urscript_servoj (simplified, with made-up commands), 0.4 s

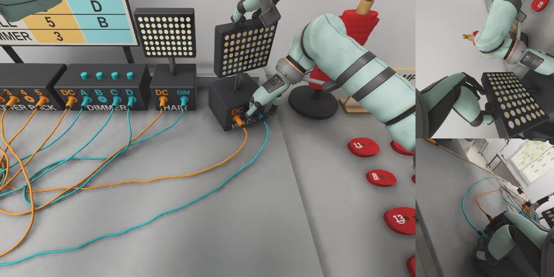R joints 82 47 -43 74 141 -110 -34, 593 -132 836, 2 0 -100, -35 94 0, 7, tips 17 25 89, 15 52 90, 6 37 53. L joints 131 30 -80 72 95 -82 37, 652 -74 1043, 45 35 -82, -61 79 -1, 11, tips 14 -22 90, 14 -56 91, 5 -37 62. Torso joints 114. Base. Head 0 34. Camera 244 -1 1204, 61 0 -79, 0 -100 0
right: servoj([1.4360, 0.8188, -0.7466, 1.2830, 2.4645, -1.9221, -0.5873])
right: rq_move(234)
right: set_thumb([0.017, 0.025, 0.089])
right: set_index([0.015, 0.052, 0.090])
right: set_middle([0.006, 0.037, 0.053])
left: servoj([2.2884, 0.5254, -1.3934, 1.2625, 1.6569, -1.4284, 0.6487])
left: rq_move(219)
left: set_thumb([0.014, -0.022, 0.090])
left: set_index([0.014, -0.056, 0.091])
left: set_middle([0.005, -0.037, 0.062])
set_torso([0.114])
set_base([0.000, 0.000, 0.0000])
set_head([-0.0018, 0.5922])

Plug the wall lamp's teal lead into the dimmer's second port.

right: servoj([1.4470, 0.8310, -0.7477, 1.2961, 2.4823, -1.9296, -0.5694])
right: rq_move(230)
right: set_thumb([0.015, 0.025, 0.090])
right: set_index([0.014, 0.054, 0.091])
right: set_middle([0.006, 0.037, 0.061])
left: servoj([2.3091, 0.5366, -1.3859, 1.2761, 1.6817, -1.4539, 0.6706])
left: set_thumb([0.014, -0.023, 0.091])
set_base([0.000, 0.000, -0.0001])
set_head([-0.0047, 0.5895])
